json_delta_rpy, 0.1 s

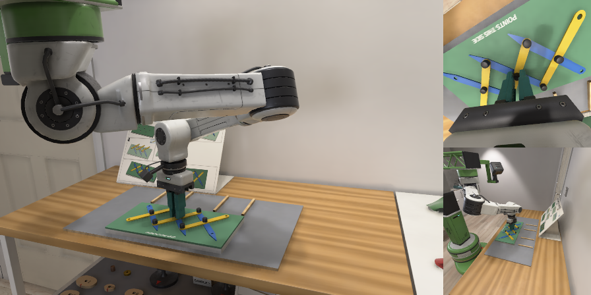R 670 33 47, 0 0 -100, 18 98 0, 13. Base. Camera -76 -484 461, 87 43 -25, 44 -90 -4

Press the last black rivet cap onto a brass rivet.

{"arm": {"grip": 0.38}}
